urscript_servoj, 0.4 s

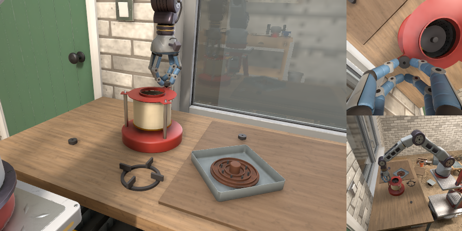R joints 0 47 79 0 54 -141, 882 4 185, 0 0 -100, -79 62 0, 21, tips 18 -18 147, 18 19 147, -18 6 143, -18 -7 143. Torso joints 522. Camera 119 -330 402, 86 33 -39, 38 -93 4
servoj([-0.0061, 0.8175, 1.3772, -0.0018, 0.9434, -2.4690])
rq_move(213)
set_thumb([0.018, -0.018, 0.147])
set_index([0.018, 0.019, 0.147])
set_middle([-0.018, 0.006, 0.143])
set_ring([-0.018, -0.007, 0.143])
set_torso([0.522])

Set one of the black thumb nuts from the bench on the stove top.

servoj([0.0148, 0.8309, 1.3499, 0.0018, 0.9553, -1.6821])
rq_move(242)
set_thumb([0.018, -0.008, 0.143])
set_index([0.018, 0.004, 0.142])
set_middle([-0.018, 0.003, 0.142])
set_ring([-0.018, -0.004, 0.141])
